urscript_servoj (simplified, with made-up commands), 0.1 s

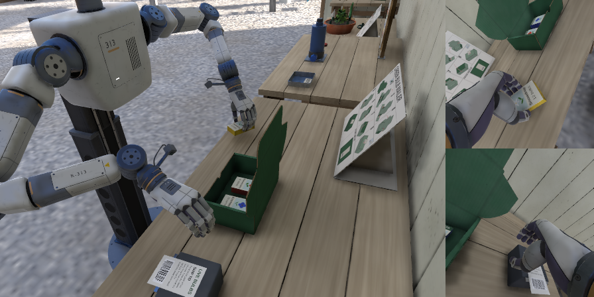R joints 10 60 -38 127 -7 -63 75, 508 -287 129, 40 -6 -91, 90 -14 40, 46, tips 15 16 124, 21 77 125, 4 77 125, -13 78 121, -27 80 110. L joints 43 81 -82 126 42 -29 28, 389 273 68, 0 -1 -100, -81 59 0, 51, tips 15 -12 124, 21 -78 125, 4 -79 125, -12 -78 122, -27 -76 109. Torso joints 739. Base. Camera 793 -682 688, -38 72 -58, 91 41 -7
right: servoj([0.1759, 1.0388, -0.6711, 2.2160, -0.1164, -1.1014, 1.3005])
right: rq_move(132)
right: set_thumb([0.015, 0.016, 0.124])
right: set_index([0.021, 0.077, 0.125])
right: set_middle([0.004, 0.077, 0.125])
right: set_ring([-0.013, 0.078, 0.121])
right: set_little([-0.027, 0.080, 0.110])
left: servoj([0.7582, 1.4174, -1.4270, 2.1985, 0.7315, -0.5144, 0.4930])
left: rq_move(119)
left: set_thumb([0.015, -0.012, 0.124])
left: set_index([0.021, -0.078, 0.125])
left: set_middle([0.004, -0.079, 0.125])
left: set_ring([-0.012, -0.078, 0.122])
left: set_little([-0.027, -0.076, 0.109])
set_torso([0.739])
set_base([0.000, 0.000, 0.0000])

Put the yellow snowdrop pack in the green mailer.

right: servoj([0.1779, 1.0373, -0.6716, 2.2126, -0.1143, -1.0996, 1.2991])
right: rq_move(133)
right: set_thumb([0.015, 0.017, 0.124])
left: servoj([0.8515, 1.3418, -1.3485, 2.2839, 0.7427, -0.7558, 0.6578])
left: rq_move(159)
left: set_thumb([0.015, -0.024, 0.123])
left: set_index([0.021, -0.072, 0.125])
left: set_middle([0.004, -0.077, 0.125])
left: set_ring([-0.013, -0.076, 0.122])
